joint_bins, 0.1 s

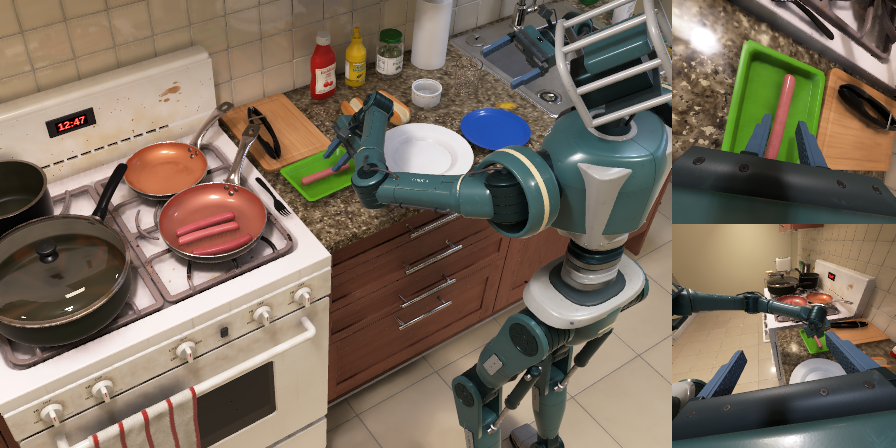R joints 49 38 -20 123 -80 70 -24, 395 -56 1263, 14 94 -31, 98 -9 16, 110. L joints 66 29 -70 73 -144 95 134, 611 275 969, 29 45 -85, 94 1 33, 34. Torso joints 480. Camera -716 1143 2272, 60 -40 -69, -54 -84 2

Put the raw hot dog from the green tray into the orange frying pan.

128 128 128 128 128 128 128 255 127 125 126 121 127 125 126 80 128
